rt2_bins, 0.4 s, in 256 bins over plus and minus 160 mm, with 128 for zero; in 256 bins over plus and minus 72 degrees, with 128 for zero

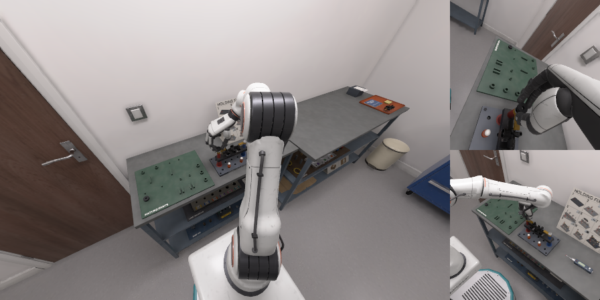R 565 -141 166, 2 2 -100, 30 95 2, 18, tips 21 46 176, 33 86 178, 9 86 177, -15 61 79, -31 59 72. Base. Head -28 45. Camera 14 116 745, 63 -34 -70, -47 -88 0

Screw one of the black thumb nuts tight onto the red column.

0 127 129 128 128 129 56 248 128 128 128 128 128 128 128 128 128 128 128 128 128 128 128 128 128 128 128 128
